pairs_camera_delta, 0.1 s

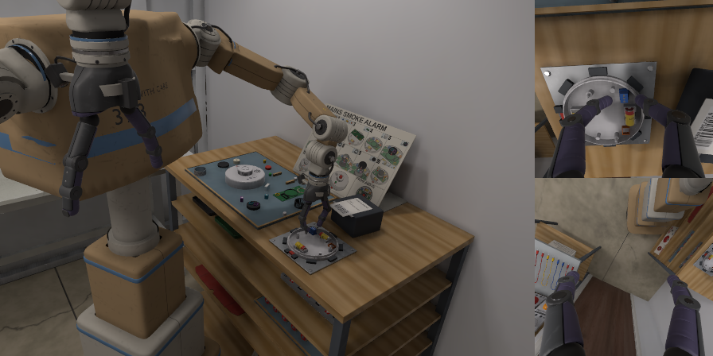R -192 1 518, -5 89 45, 44 -39 81, 126, tips 0 -74 146, 0 74 147. L 140 143 1214, -4 89 45, 80 -24 54, 33, tips 0 25 146, 0 -25 146. Base. Camera 707, 5 -89 -45

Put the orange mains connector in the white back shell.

R: position x=+0 y=+0 z=+0 index index_x=+0 index_y=+0 index_z=+0 | L: position x=+0 y=-11 z=-2 rotation rx=+0.1 ry=-0.9 rz=-0.4 grip=-1 thumb thumb_x=+0 thumb_y=+0 thumb_z=+0 index index_x=+0 index_y=+1 index_z=+1 | base forward=+0 left=+0 turn_left=+0.0
